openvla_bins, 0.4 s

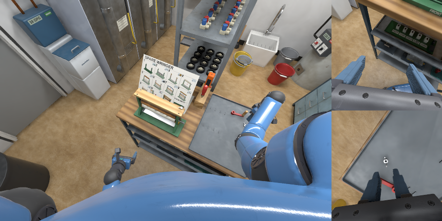R 550 51 876, 0 51 86, -92 34 -20, 30. L -238 264 844, 2 -20 98, 99 14 1, 94. Base. Camera 1748, 0 -51 -86

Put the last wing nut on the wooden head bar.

128 128 128 128 128 128 81 128 128 128 128 128 128 255 127 126 128
